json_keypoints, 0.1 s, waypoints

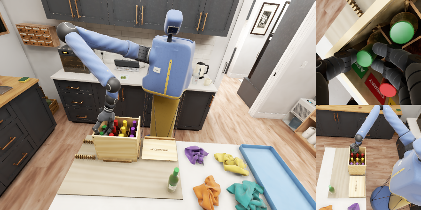R 730 -212 252, 33 -16 -93, -84 39 -37, 20, tips 0 -27 178, 15 16 178, -15 15 178. Base. Camera 1250 305 1016, -77 -22 -59, -34 94 9
{"arm": {"points": [690.3, -192.4, 363.8, 747.3, -219.5, 259.8, 713.3, -203.7, 244.9], "thumb": [0.0, -27.3, 177.5], "index": [15.2, 16.1, 177.7], "middle": [-15.2, 15.2, 178.0]}, "base": [0.0, 0.0, 0.000]}

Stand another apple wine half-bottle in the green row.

{"arm": {"points": [688.2, -192.3, 354.4, 741.0, -217.5, 248.9, 720.1, -207.7, 239.1], "thumb": [0.0, -10.2, 171.4], "index": [15.2, 6.0, 174.1], "middle": [-15.2, 2.2, 173.2]}, "base": [-0.2, 0.6, 0.000]}
